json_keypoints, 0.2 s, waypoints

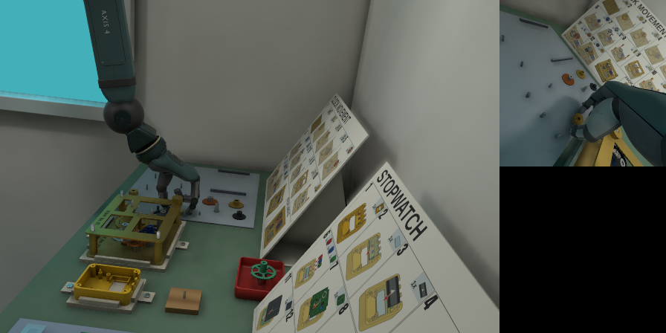R 573 -158 819, 0 0 -100, 95 -32 0, 16, tips 15 25 124, 15 69 125, 6 43 74. Base. Camera 257 -950 1230, 49 80 -33, 87 -49 10
{"arm": {"points": [573.0, -158.4, 939.4, 555.5, -152.6, 819.4, 589.9, -164.3, 819.3], "thumb": [15.0, 24.8, 124.2], "index": [15.2, 69.2, 125.3], "middle": [6.0, 43.1, 73.8]}, "base": [0.0, 0.0, 0.000]}

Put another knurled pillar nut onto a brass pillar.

{"arm": {"points": [573.3, -158.5, 939.3, 559.3, -153.9, 819.3, 586.7, -163.2, 819.2], "thumb": [15.0, 29.8, 124.2], "index": [15.2, 64.3, 125.3], "middle": [6.0, 43.1, 73.9]}, "base": [-0.1, 0.0, 0.000]}
